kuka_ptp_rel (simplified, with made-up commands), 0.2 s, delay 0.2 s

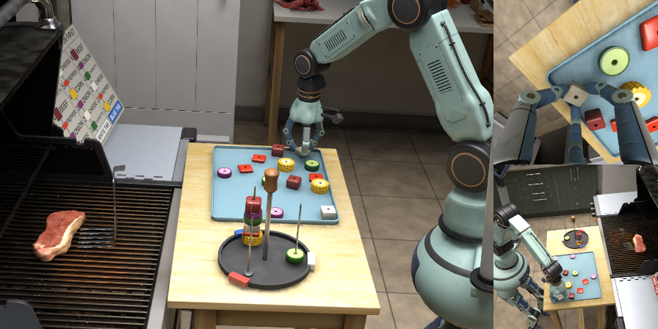R joints 22 22 106 4 46 -75, 428 -178 971, 0 0 -100, 64 77 0, 33, tips 0 -22 147, 23 13 147, -22 13 147. Torso joints 281. Base. Camera 18 1499 1832, 28 -83 -47, -94 -35 6

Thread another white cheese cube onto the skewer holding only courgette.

PTP_REL {A1 -0.02, A2 -1.92, A3 -0.90, A4 -0.17, A5 2.81, A6 0.27}
GRIP(16.4)
